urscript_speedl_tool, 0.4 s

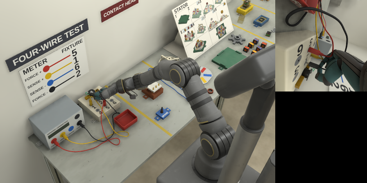R -195 1047 986, -75 44 49, -60 -15 -79, 0, tips 13 30 90, 16 44 92, 5 37 57. Base. Camera 1130, 0 72 69, 100 1 0

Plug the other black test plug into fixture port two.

speedl(in_tool([0.018, -0.011, 0.007, 0.00, 0.00, 0.00]), a=5)
rq_move(255)
set_thumb([0.002, 0.011, -0.008])
set_index([0.003, -0.011, -0.008])
set_middle([0.000, 0.000, -0.005])
set_base([0.000, 0.000, 0.000])
